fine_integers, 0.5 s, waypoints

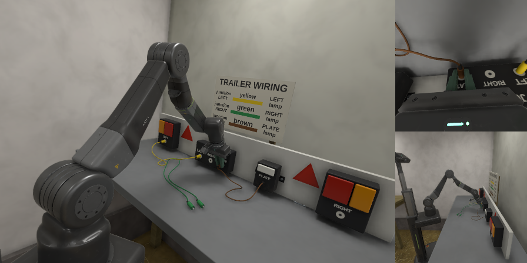R 686 -235 67, 39 -18 -91, 42 91 0, 14. Base. Camera -256 -341 436, 94 24 -23, 28 -95 12
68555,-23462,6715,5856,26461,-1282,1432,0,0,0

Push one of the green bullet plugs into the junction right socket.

68030,-23142,7248,5866,26494,-1272,3132,-37,15,1
